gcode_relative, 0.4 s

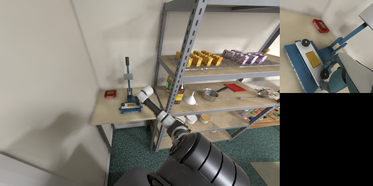R 504 -471 58, -1 -2 -100, 99 -16 0, 35, tips 15 22 124, 24 72 125, 6 72 125, -10 40 64, -22 40 58. Base. Head -44 38. Camera 59 -65 658, 56 -54 -63, -69 -72 1

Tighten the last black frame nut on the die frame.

G91 G1 X-0.3 Y0.4 Z-0.5 A0.1 B0.7 C37.2 S26.2
M100 (thumb) 0.1 4.9 0.0
M100 (index) 0.0 -5.1 0.0
M100 (middle) 0.0 -5.1 0.0
M100 (ring) 0.1 -0.6 1.3
M100 (little) 1.0 -1.0 2.1
